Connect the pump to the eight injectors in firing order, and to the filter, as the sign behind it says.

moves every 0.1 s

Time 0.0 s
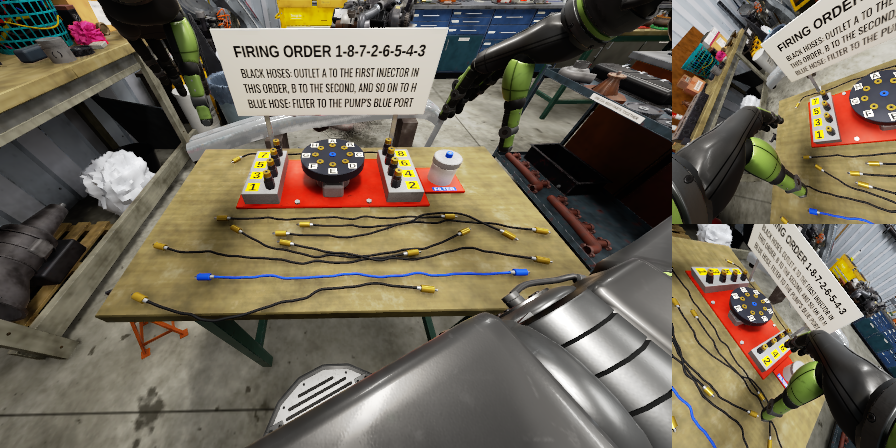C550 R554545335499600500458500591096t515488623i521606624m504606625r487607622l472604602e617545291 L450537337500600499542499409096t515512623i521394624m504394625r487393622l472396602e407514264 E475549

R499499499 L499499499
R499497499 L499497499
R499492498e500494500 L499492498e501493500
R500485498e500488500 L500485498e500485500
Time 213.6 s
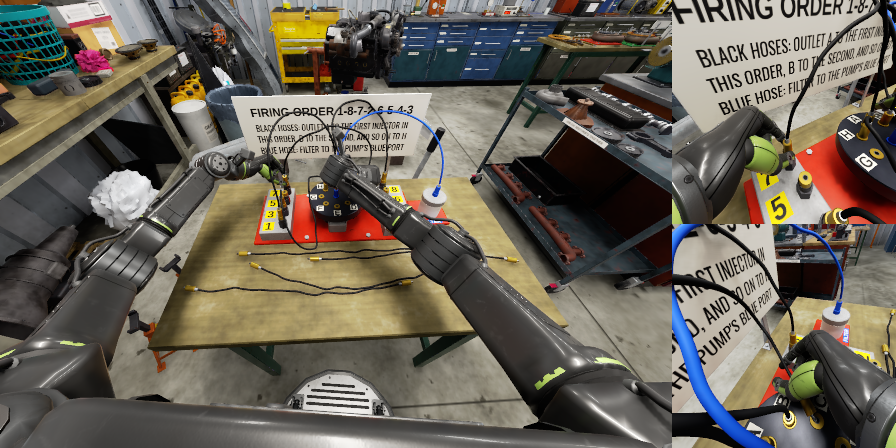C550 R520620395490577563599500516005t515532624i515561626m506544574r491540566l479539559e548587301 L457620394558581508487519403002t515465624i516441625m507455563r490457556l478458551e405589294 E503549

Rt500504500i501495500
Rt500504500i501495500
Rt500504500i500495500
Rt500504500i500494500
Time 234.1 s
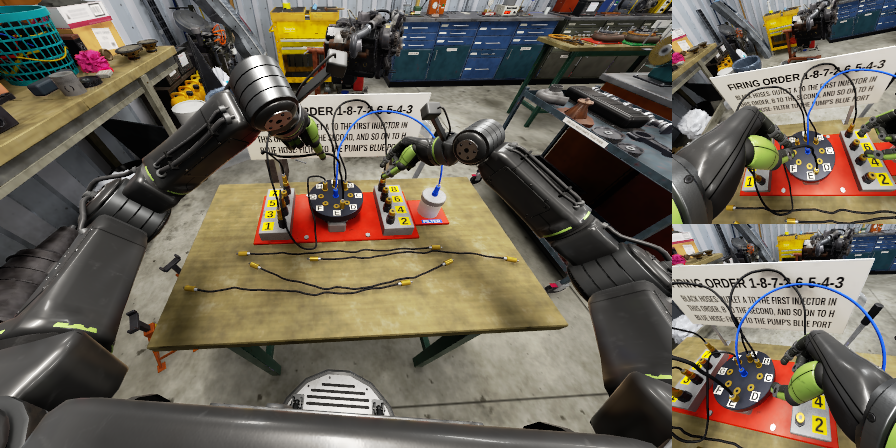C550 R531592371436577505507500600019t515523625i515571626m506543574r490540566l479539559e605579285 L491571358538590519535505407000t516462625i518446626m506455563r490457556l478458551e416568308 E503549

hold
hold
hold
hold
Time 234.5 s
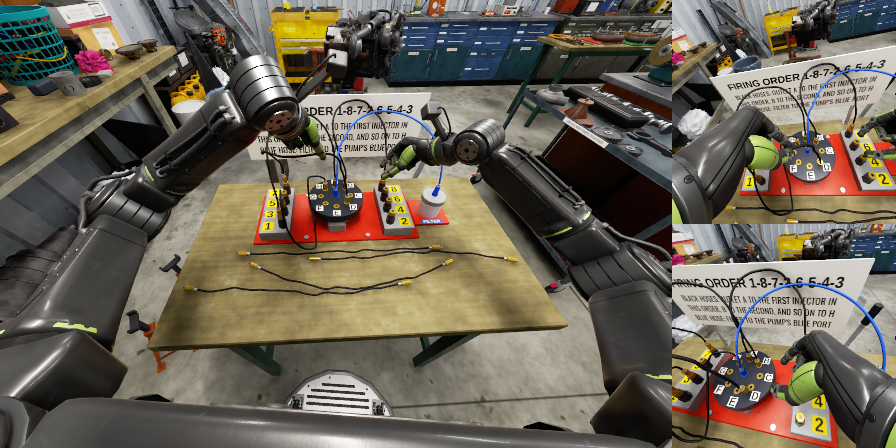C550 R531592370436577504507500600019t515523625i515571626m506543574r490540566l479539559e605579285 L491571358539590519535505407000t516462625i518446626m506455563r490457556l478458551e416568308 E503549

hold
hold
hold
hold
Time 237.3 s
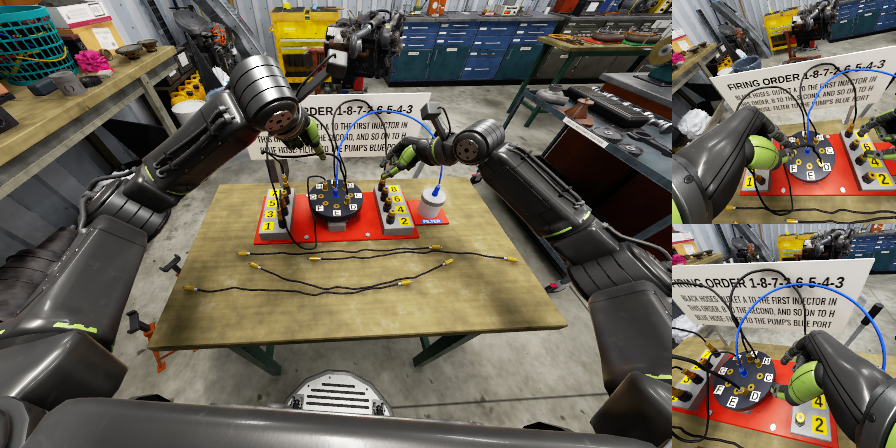C550 R531592370436577504507500600019t515523625i515571626m506543574r490540566l479539559e605579285 L491571358538590519535505407000t516462625i518446626m506455563r490457556l478458551e416568308 E503549

hold
hold
hold
hold
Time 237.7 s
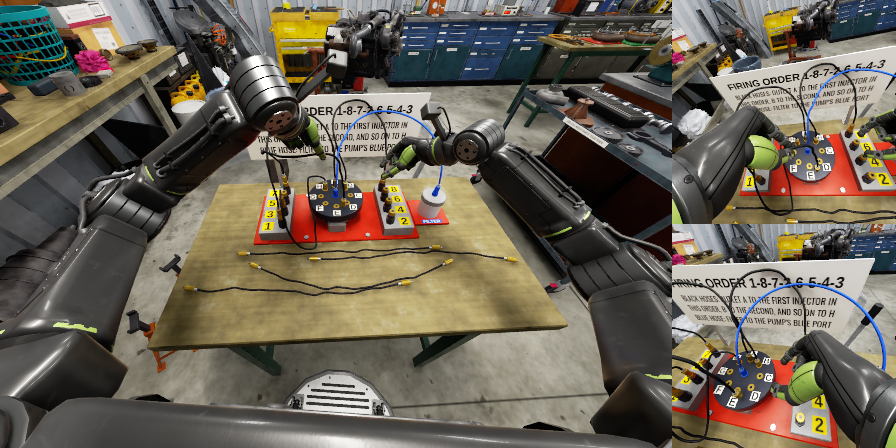C550 R531592370436577504507500600019t515523625i515571626m506543574r490540566l479539559e605579285 L491571358538590519535505407000t516462625i518446626m506455563r490457556l478458551e416568308 E503549

hold
hold
hold
hold
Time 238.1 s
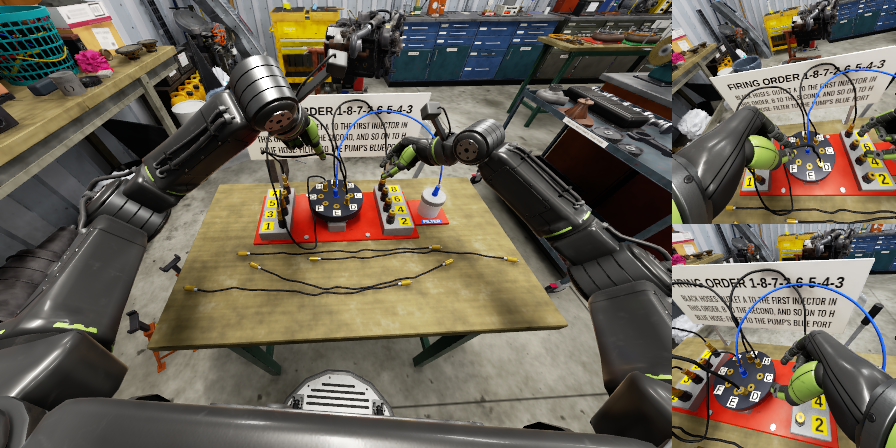C550 R531592370436577504507500600019t515523625i515571626m506543574r490540566l479539559e605579285 L491571358538590519535505407000t516462625i518446626m506455563r490457556l478458551e416568308 E503549

hold
hold
hold
hold
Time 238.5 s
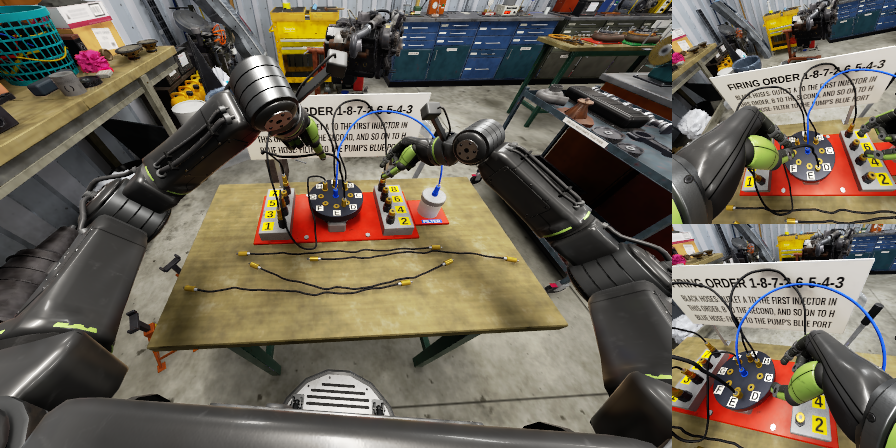C550 R531592370436577504507500600019t515523625i515571626m506543574r490540566l479539559e605579285 L491571358538590519535505407000t516462625i518446626m506455563r490457556l478458551e416568308 E503549

hold
hold
hold
hold
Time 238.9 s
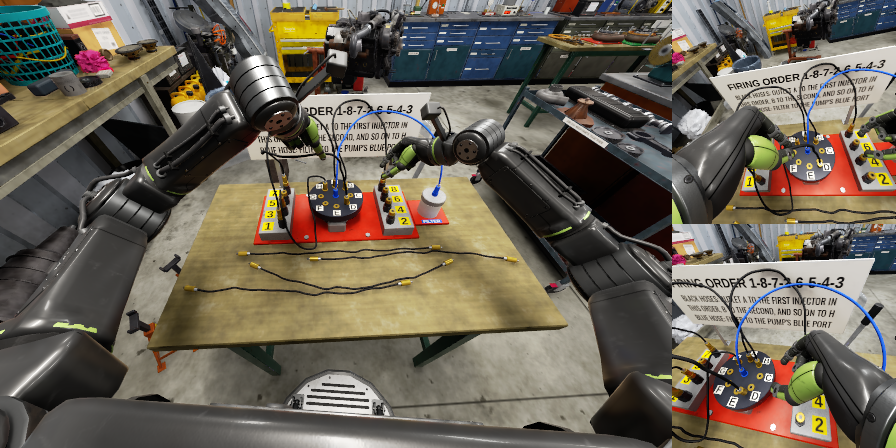C550 R531592370436577504507500600019t515523625i515571626m506543574r490540566l479539559e605579285 L491571358538590519535505407000t516462625i518446626m506455563r490457556l478458551e416568308 E503549

hold
hold
hold
hold
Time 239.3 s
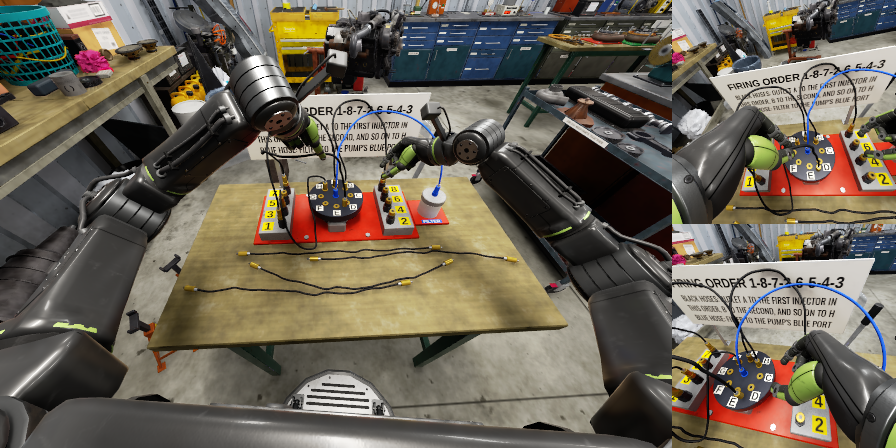C550 R531592370436577504507500600019t515523625i515571626m506543574r490540566l479539559e605579285 L491571358538590519535505407000t516462625i518446626m506455563r490457556l478458551e416568308 E503549

hold
hold
hold
hold
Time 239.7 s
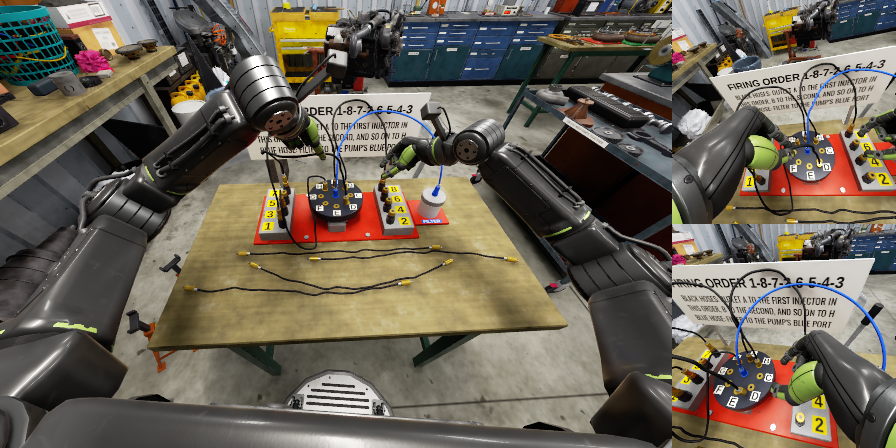C550 R531592370436577504507500600019t515523625i515571626m506543574r490540566l479539559e605579285 L491571358538590519535505407000t516462625i518446626m506455563r490457556l478458551e416568308 E503549

hold
hold
hold
hold
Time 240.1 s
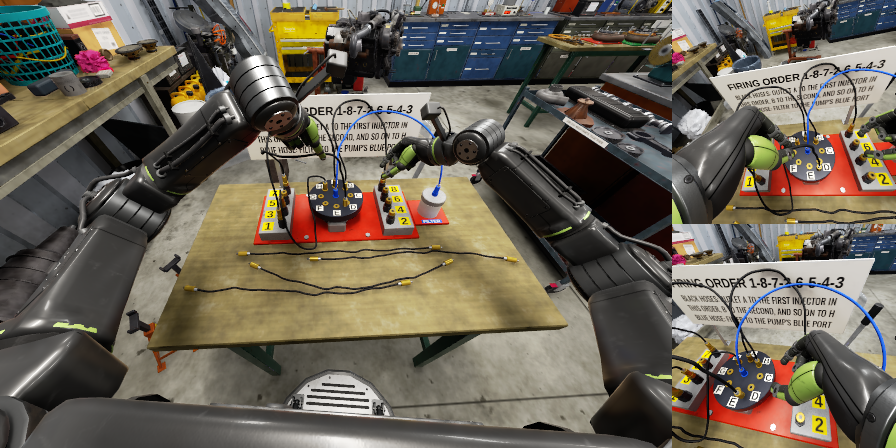C550 R531592370436577504507500600019t515523625i515571626m506543574r490540566l479539559e605579285 L491571358538590519535505407000t516462625i518446626m506455563r490457556l478458551e416568308 E503549

hold
hold
hold
hold
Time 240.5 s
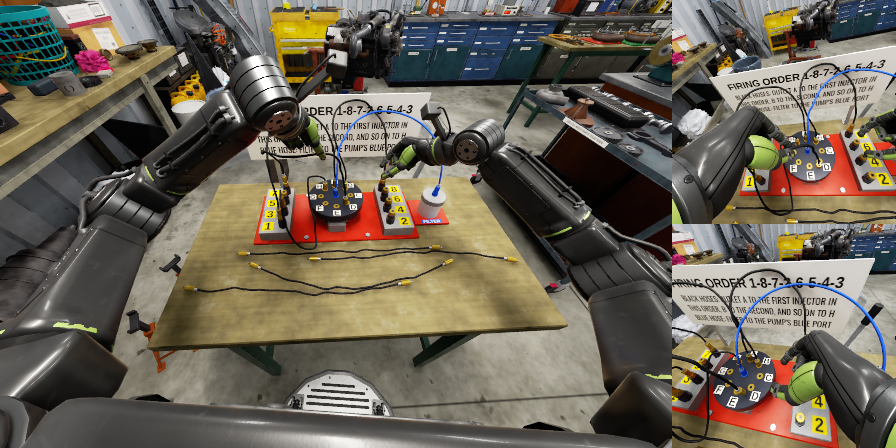C550 R531592370436577504507500600019t515523625i515571626m506543574r490540566l479539559e605579285 L491571358538590519535505407000t516462625i518446626m506455563r490457556l478458551e416568308 E503549

hold
hold
hold
hold
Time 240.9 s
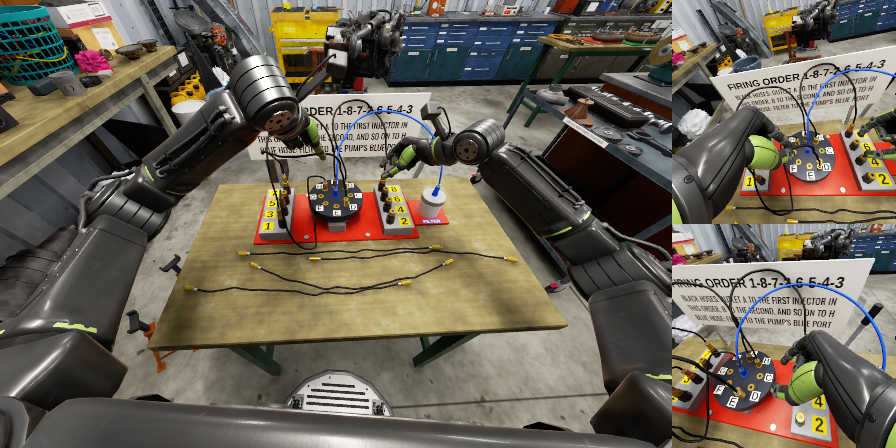C550 R531592370436577504507500600019t515523625i515571626m506543574r490540566l479539559e605579285 L491571358538590519535505407000t516462625i518446626m506455563r490457556l478458551e416568308 E503549

hold
hold
hold
hold
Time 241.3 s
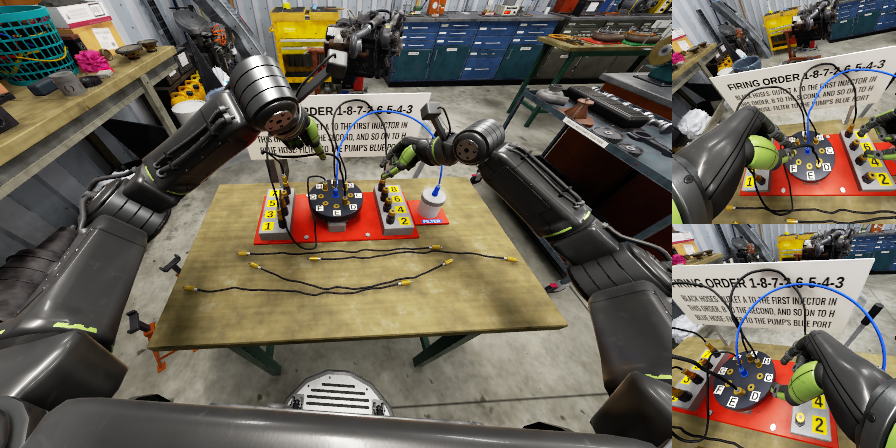C550 R531592370436577504507500600019t515523625i515571626m506543574r490540566l479539559e605579285 L491571358538590519535505407000t516462625i518446626m506455563r490457556l478458551e416568308 E503549

hold
hold
hold
hold
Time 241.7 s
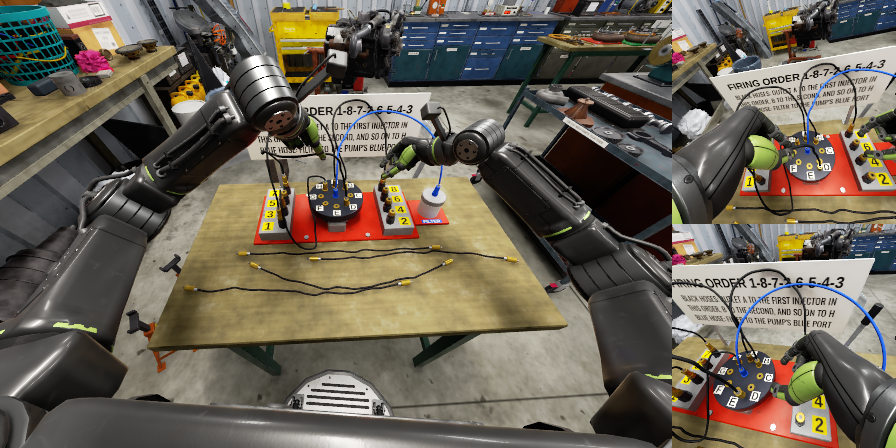C550 R531592370436577504507500600019t515523625i515571626m506543574r490540566l479539559e605579285 L491571358538590519535505407000t516462625i518446626m506455563r490457556l478458551e416568308 E503549

hold
hold
hold
hold
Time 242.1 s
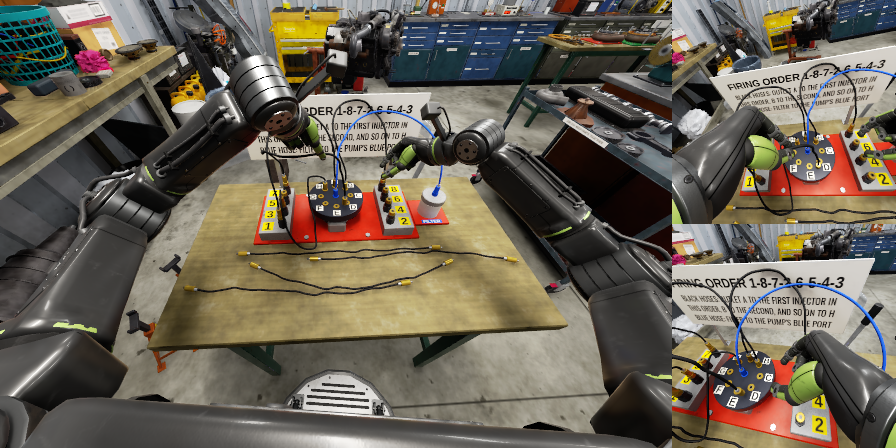C550 R531592370436577504507500600019t515523625i515571626m506543574r490540566l479539559e605579285 L491571358538590519535505407000t516462625i518446626m506455563r490457556l478458551e416568308 E503549

hold
hold
hold
hold
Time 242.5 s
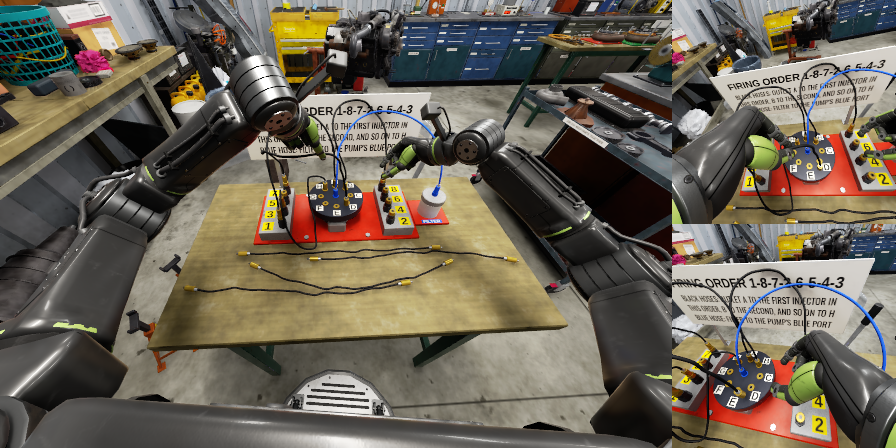C550 R531592370436577504507500600019t515523625i515571626m506543574r490540566l479539559e605579285 L491571358538590519535505407000t516462625i518446626m506455563r490457556l478458551e416568308 E503549

hold
hold
hold
hold
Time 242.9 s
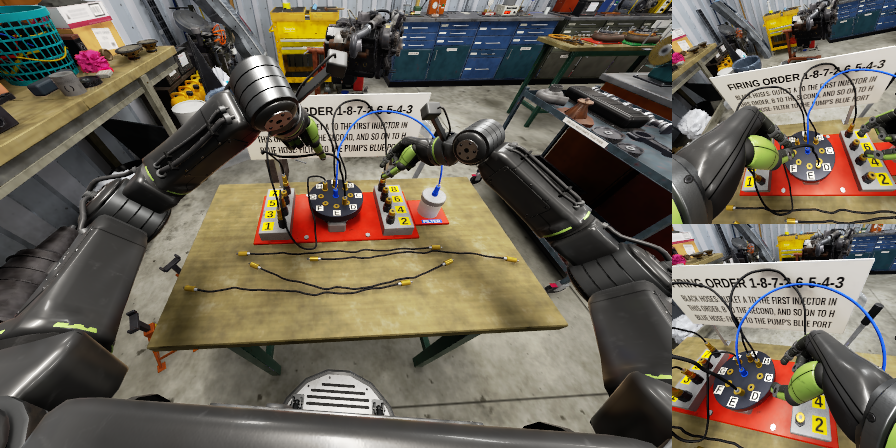C550 R531592370436577504507500600019t515523625i515571626m506543574r490540566l479539559e605579285 L491571358538590519535505407000t516462625i518446626m506455563r490457556l478458551e416568308 E503549

hold
hold
hold
hold
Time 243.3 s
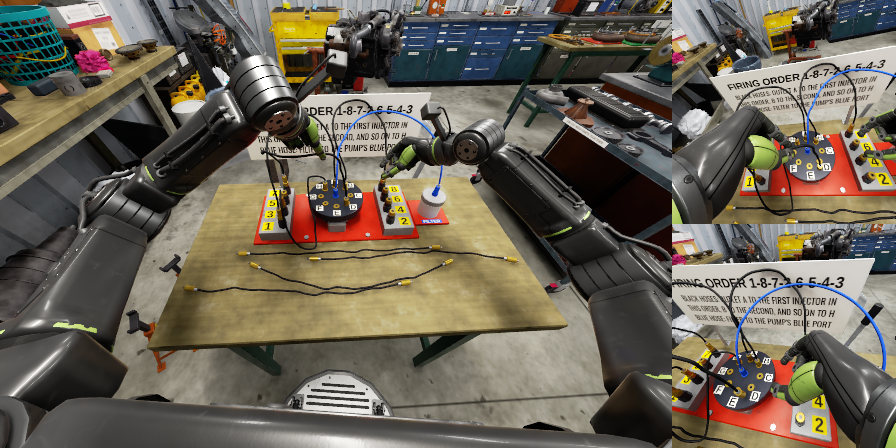C550 R531592370436577504507500600019t515523625i515571626m506543574r490540566l479539559e605579285 L491571358538590519535505407000t516462625i518446626m506455563r490457556l478458551e416568308 E503549

hold
hold
hold
hold
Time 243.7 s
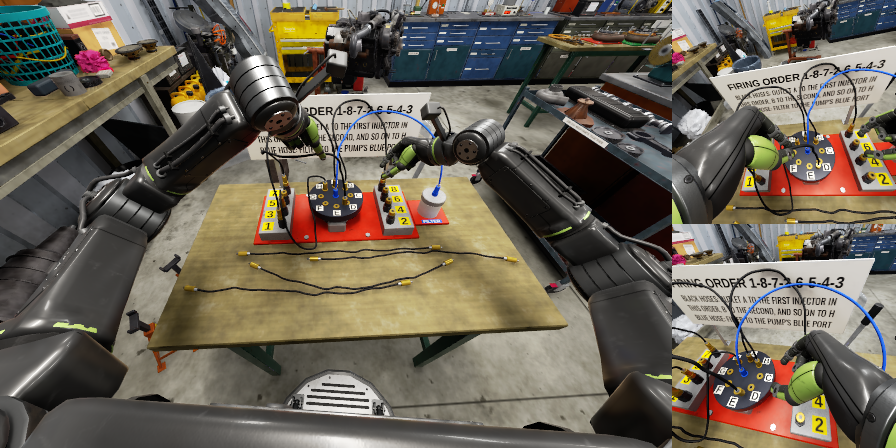C550 R531592370436577504507500600019t515523625i515571626m506543574r490540566l479539559e605579285 L491571358538590519535505407000t516462625i518446626m506455563r490457556l478458551e416568308 E503549

hold
hold
hold
hold
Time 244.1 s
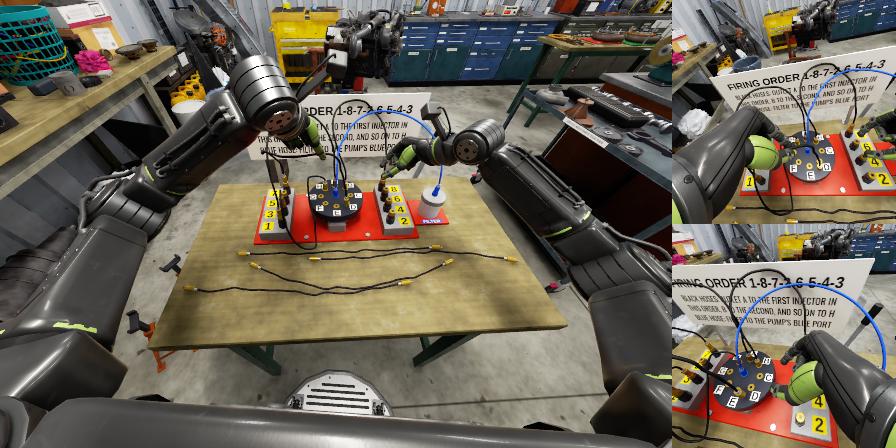C550 R531592370436577504507500600019t515523625i515571626m506543574r490540566l479539559e605579285 L491571358538590519535505407000t516462625i518446626m506455563r490457556l478458551e416568308 E503549

hold
hold
hold
hold
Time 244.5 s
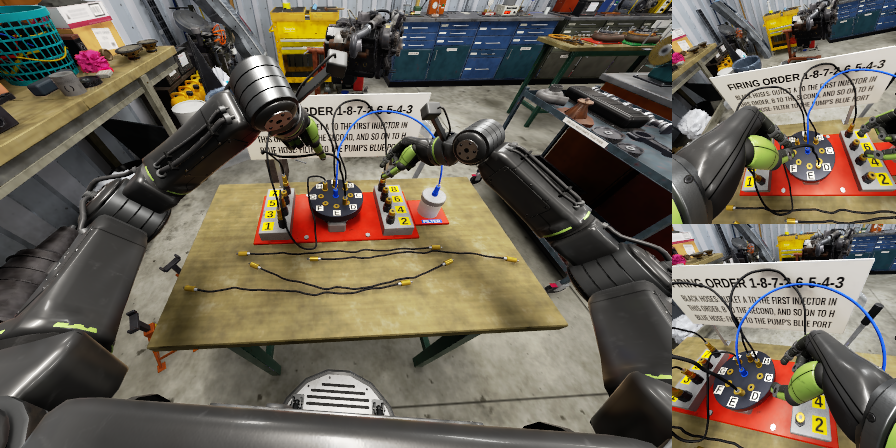C550 R531592370436577504507500600019t515523625i515571626m506543574r490540566l479539559e605579285 L491571358538590519535505407000t516462625i518446626m506455563r490457556l478458551e416568308 E503549

hold
hold
hold
hold
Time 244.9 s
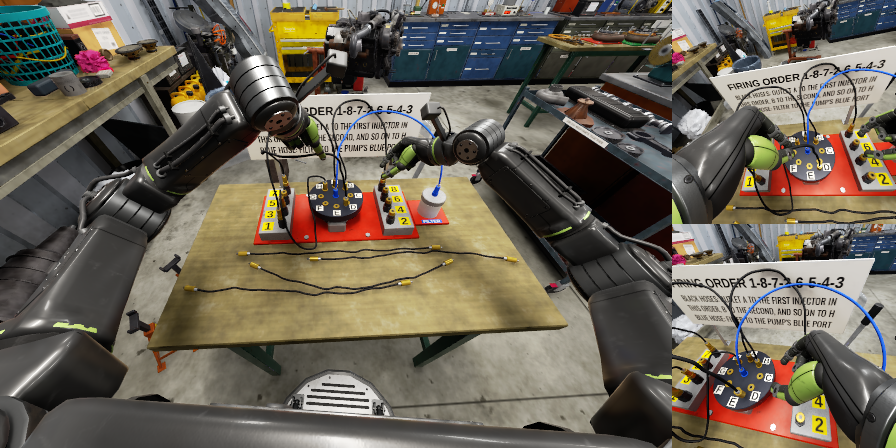C550 R531592370436577504507500600019t515523625i515571626m506543574r490540566l479539559e605579285 L491571358538590519535505407000t516462625i518446626m506455563r490457556l478458551e416568308 E503549

hold
hold
hold
hold
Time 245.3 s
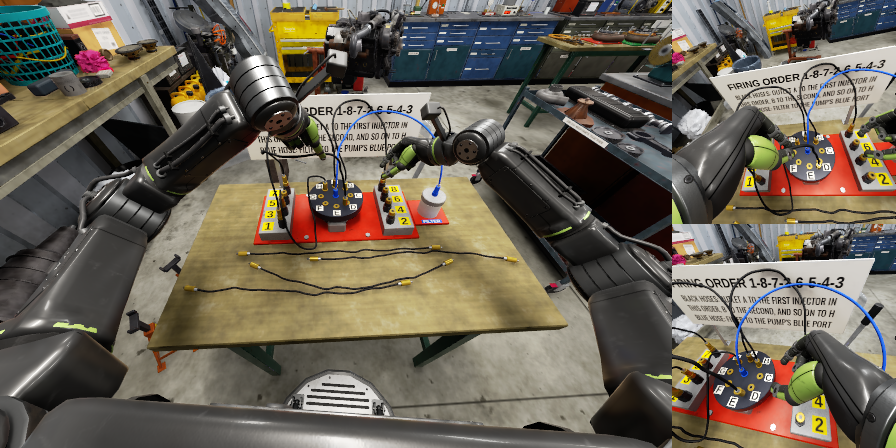C550 R531592370436577504507500600019t515523625i515571626m506543574r490540566l479539559e605579285 L491571358538590519535505407000t516462625i518446626m506455563r490457556l478458551e416568308 E503549

R496504495500501500500
R492511491501503500500
R488517487502506500500
R485521485502508500500
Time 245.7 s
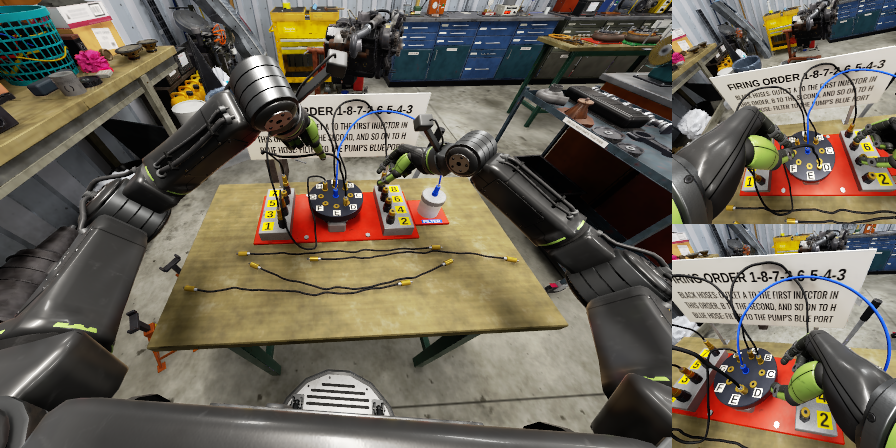C550 R528596368437577509512499599019t515523625i515571626m506543574r490540566l479539559e605582284 L491571358539590519535505407000t516462625i518446626m506455563r490457556l478458551e416568308 E503549

R483524485501508500500
R481525485501508500500
R478524487502508500500e488519498
R476522491502508500500
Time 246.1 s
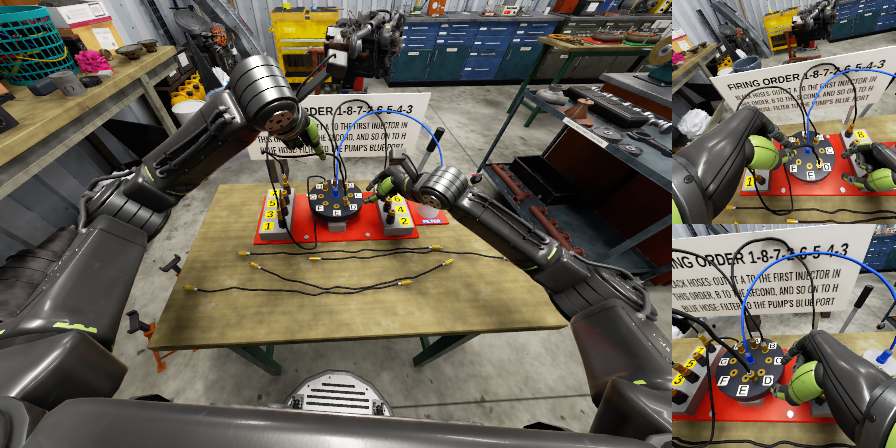C550 R520607362438576518524497597019t515523625i515571626m506543574r490540566l479539559e602591282 L491571358538590519535505407000t516462625i518446626m506455563r490457556l478458551e416568308 E503549

R475517497501507500500
R476512503501505500500
R480506506501503500500
R484503505
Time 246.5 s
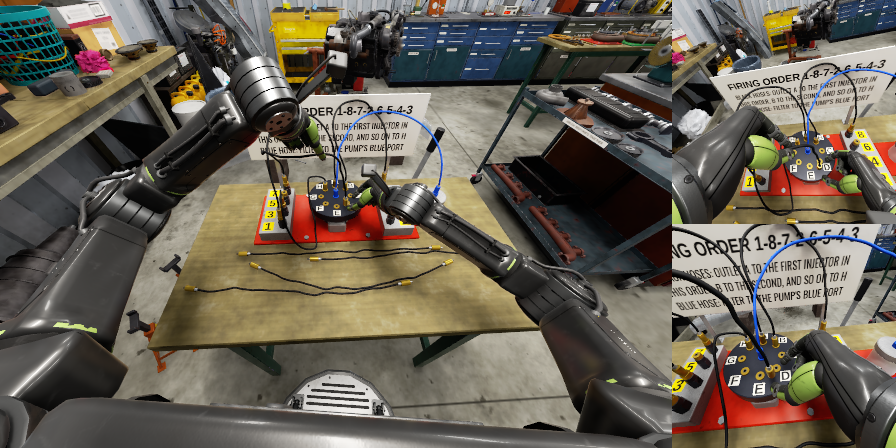C550 R511613363440576524532495595019t515523625i515571626m506543574r490540566l479539559e593597284 L491572358539590519535505407000t516462625i518446626m506455563r490457556l478458551e417568308 E503549

R489500503500501500500
R491499501
hold
hold
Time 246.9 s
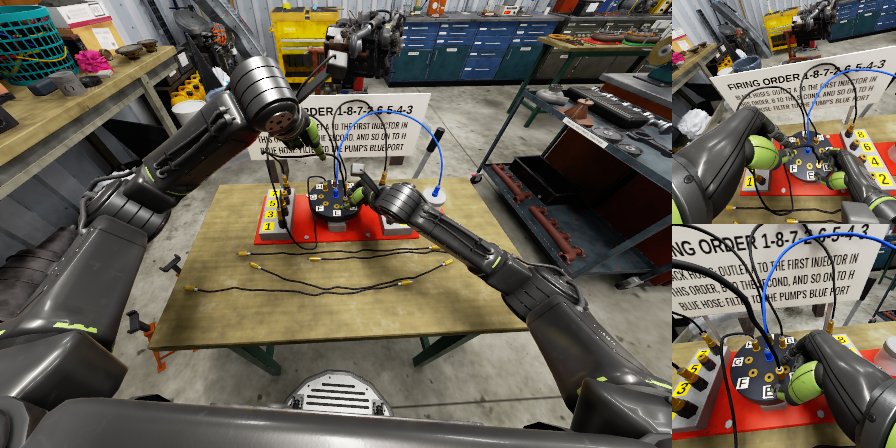C550 R507614364440576525533495594019t515523625i515571626m506543574r490540566l479539559e589598286 L491572358539590519535505407000t516462625i518446626m506455563r490457556l478458551e417568308 E503549

R500498500
hold
hold
hold
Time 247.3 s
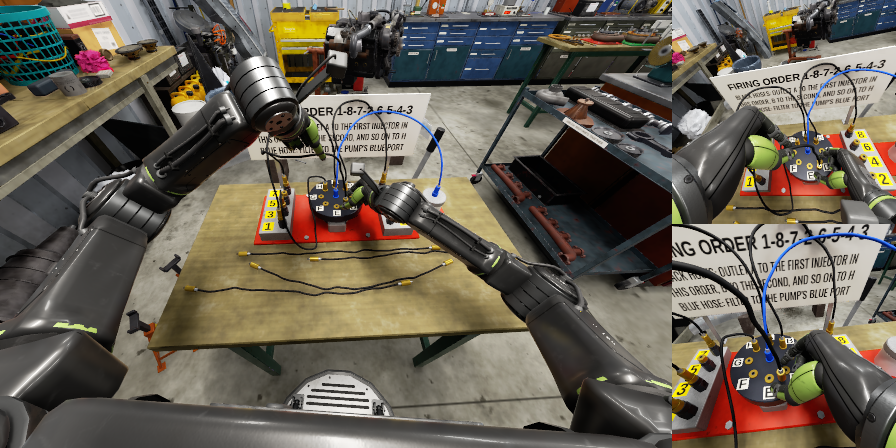C550 R506614364440576525533495594019t515523625i515571626m506543574r490540566l479539559e589598286 L491572358539590519535505407000t516462625i518446626m506455563r490457556l478458551e417568308 E503549

R501497499 Lt502477491i503523490
R502495500t500507500i500494500 Lt501479492i502521491
Lt501480492i502520492
Ri500494500 Lt501481493i503519493
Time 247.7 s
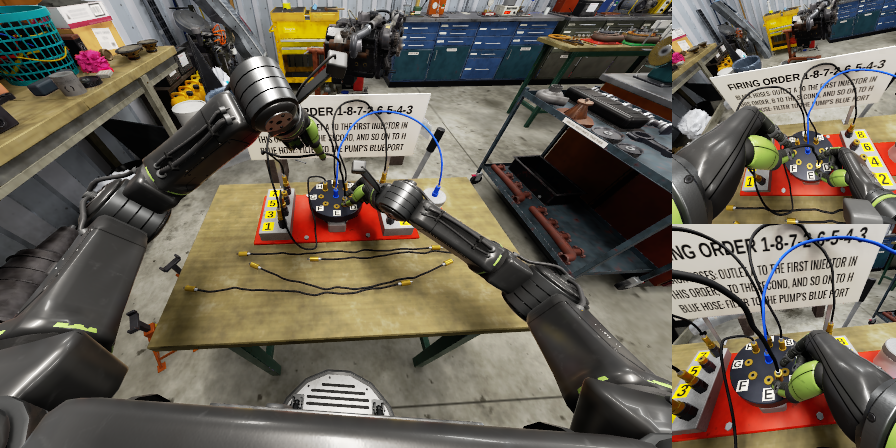C550 R507612365440576525533495594011t515528625i515566626m506543574r490540566l479539559e589597286 L491572358539590519535505407000t517462625i519446626m506455563r490457556l478458551e416568308 E503549

Rt500506500i500493500
Rt500505500i500493500 Lt500481493i501518493
Rt500505500i500493500 Li502517493
Rt500506500i501493500 Li503517494
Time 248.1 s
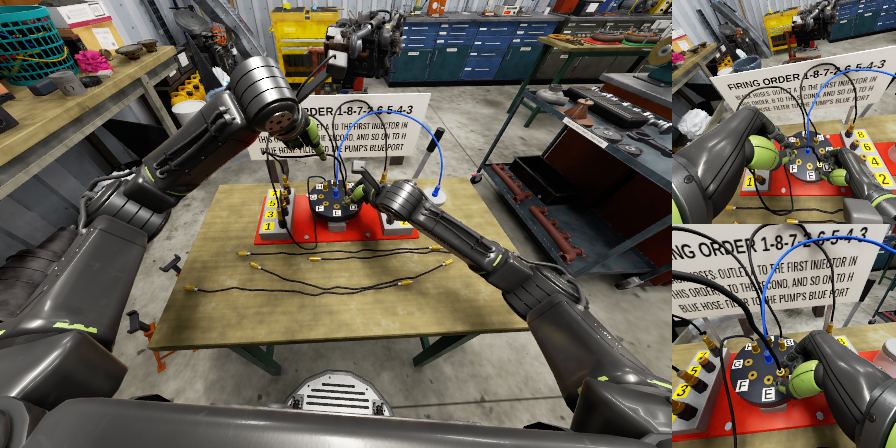C550 R507613365440576525533495594004t515533625i515560626m506543574r490540566l479539559e589597286 L491572358539590519535505407000t519464626i523449626m506455563r490457556l478458551e417568308 E503549

Rt500504499i501496499
Rt501508497i502491497m500500498r500501499l500500499 Lt495479493
Rt501513495i502487494m500500497r500500497l501500497
Rt501514495i502486495
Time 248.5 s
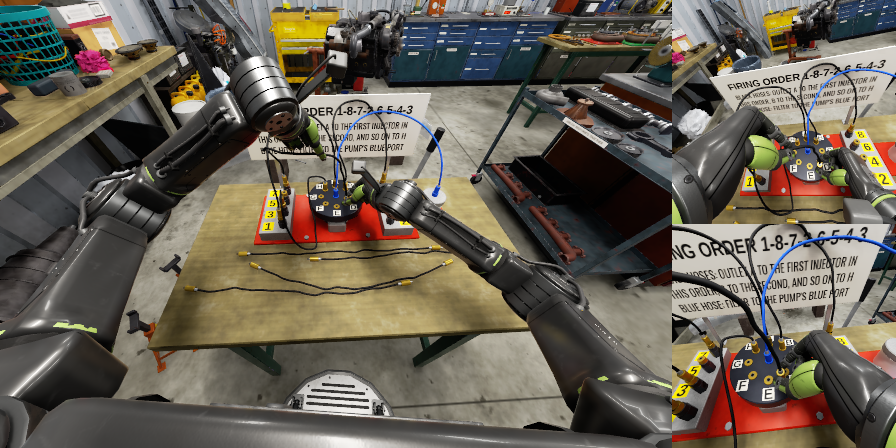C550 R507613365440576525533495594002t515534625i516558626m506543573r490540565l479539558e589597286 L491572358539590519535505407000t516463626i518447626m506455563r490457556l478458551e416568308 E503549

Rt502515495i502486495m500500497r500500497
R500498499m500500497r500500497l501500498
Rt502514496m500500497l500500498
Rm500500497r500500497l500500498
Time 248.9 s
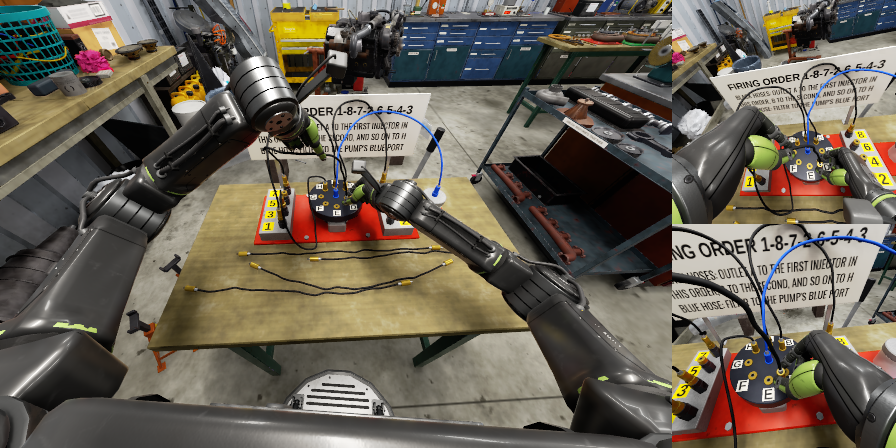C550 R507612365440576525533495594001t515534624i516558626m506544569r490540561l479539555e589597286 L491572358539590519535505407000t516463626i518447626m506455563r490457556l478458551e416568308 E503549

R501499500t502517494i503483493m500500497r500501497l500500498 L500499500t501477492i502520492
R505498505t503526489i505474488m500500497l500501498 L502501506t502468487i504529486m500500501r500500501
R509497511498500500500t504530487i506471486m500500497r500501498 L504503512t503465484i505533483
R510497517497500500500m500500497r500501498l500501498e501488509 L506505518
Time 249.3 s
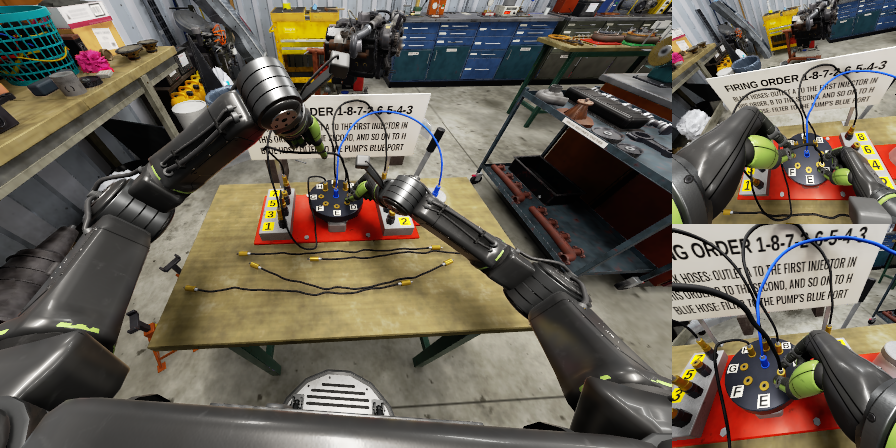C550 R509612368440576523533497594001t515535624i516558626m506544565r490541558l478540553e590596287 L492573362539590519535505407000t515462626i516447626m506455563r490457556l478458551e418568308 E503549

R509497520497500499500i506471485 L507505522t504465483e510498504
R506498520497500499500m500501498l500501499 L506504520m500500499r500500499e507497503
R501499517r500501499l500501499 L505503516
R499500513499500500500 L503503512500499500500
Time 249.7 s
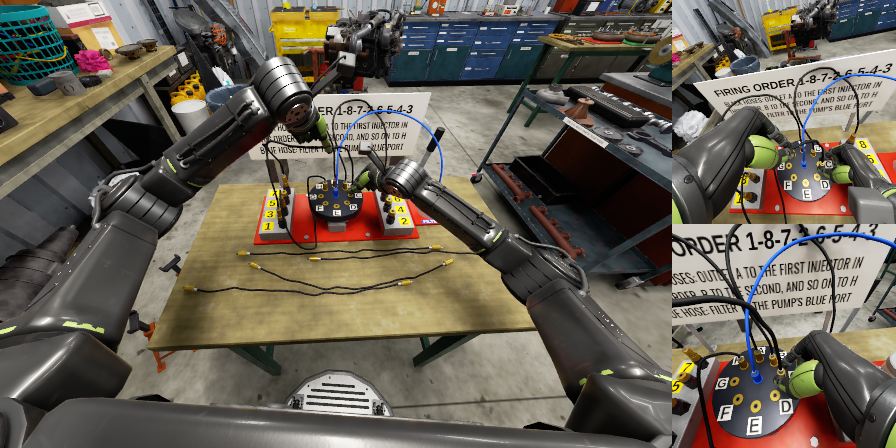C550 R511612376440578520532501595001t515535624i516557626m506545563r490542557l478541551e588591291 L494575370538590519535504407000t515462626i517447626m506455563r490457556l478458551e421567309 E503549

R498499509499500500500 L502501508
R499499505 L501500503
hold
hold
L500499499
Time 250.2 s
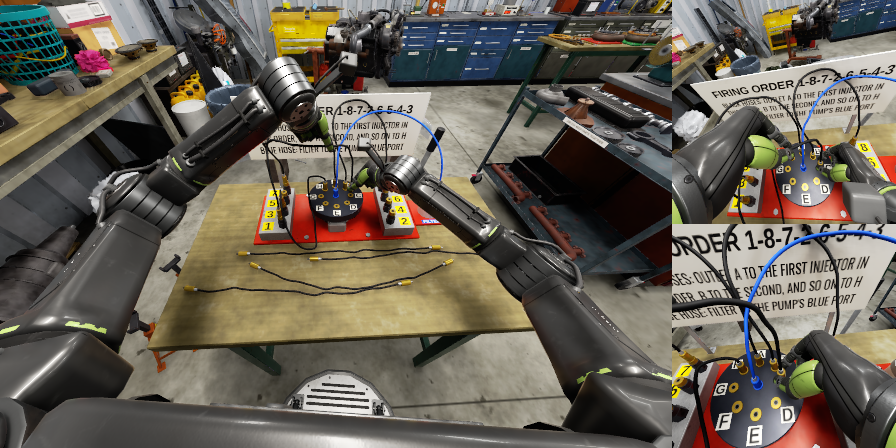C550 R511612379440578519532501595001t515535624i516557626m506545563r490542556l478542551e586590293 L495575372538590519536505407000t515462626i517447626m506455562r490457556l478458551e422567310 E503549

hold
R500500498
R500501498
R500502498
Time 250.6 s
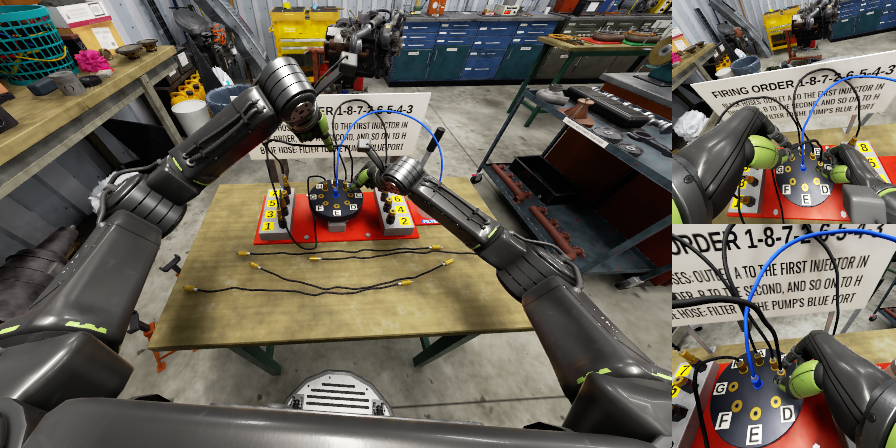C550 R511613379440578519532501595001t515535624i516557626m506545563r490542556l478542551e586591292 L495575372538590519536505407000t515462626i517447626m506455562r490457556l478458551e423567310 E503549

R500503499
R500503499
R500502498
R500503498
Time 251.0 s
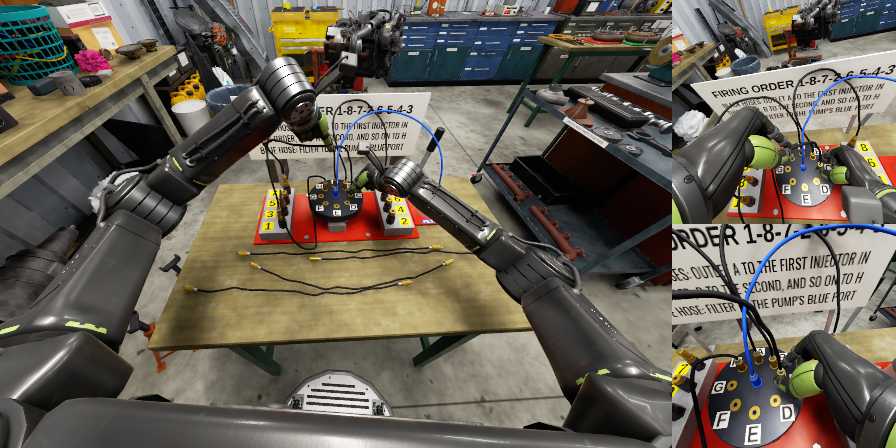C550 R511614378440578519532501595001t515535624i516557626m506545563r490542556l478542551e586592292 L495575372538590519536505407000t515462626i517447626m506455562r490457556l478458551e423567310 E503549

R500504499
hold
hold
hold
